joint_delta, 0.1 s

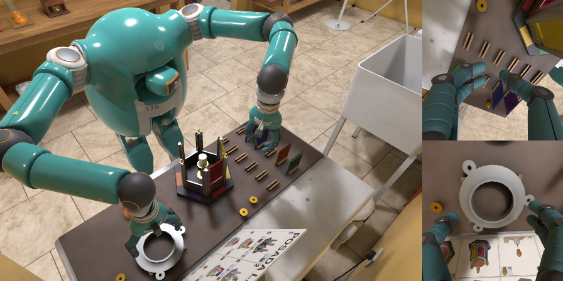R joints 86 65 -70 85 93 -87 -52, 536 -286 87, -1 1 -100, 0 100 1, 104, tips 0 -61 145, 12 60 147, -12 60 147. L joints 104 47 -76 83 -82 92 -97, 528 106 164, 1 1 -100, -91 -42 -1, 18, tips 0 18 146, 12 -17 147, -12 -17 147. Torso joints 468. Base. Camera 847 -362 777, -51 44 -74, 65 76 0

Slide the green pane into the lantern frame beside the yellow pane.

R500500500499500500500501t500500501i500500500m500500501 L468517501432482491268501t500501500i500500500m500500500 B500500500
